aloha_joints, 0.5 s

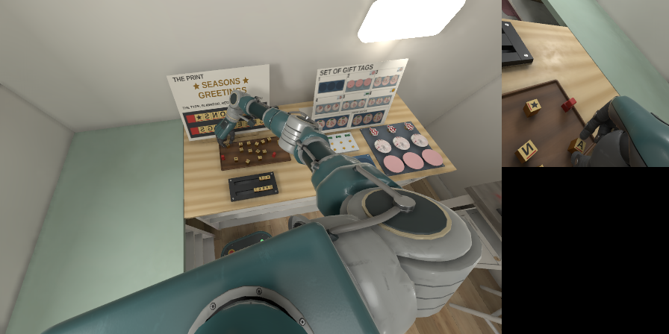R joints 54 17 -61 40 93 -76 -98, 582 -73 836, -1 -1 -100, -28 96 0, 10, tips 15 29 124, 15 63 125, 6 44 74, -10 40 66, -21 39 59. Torso joints 821. Base. Head -20 64. Camera 113 -24 1521, 41 -15 -90, -34 -94 0
[0.938, 0.300, -1.066, 0.699, 1.628, -1.326, -1.704, 0.10, 0.015, 0.029, 0.124, 0.015, 0.063, 0.125, 0.006, 0.044, 0.074, -0.010, 0.040, 0.066, -0.021, 0.039, 0.059, 0.821, 0.000, 0.000, 0.000, -0.350, 1.118]

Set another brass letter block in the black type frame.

[0.932, 0.304, -1.060, 0.708, 1.625, -1.317, -1.687, 0.00, 0.015, 0.034, 0.124, 0.016, 0.056, 0.125, 0.006, 0.043, 0.074, -0.010, 0.040, 0.066, -0.021, 0.039, 0.059, 0.821, 0.000, 0.000, 0.000, -0.350, 1.117]
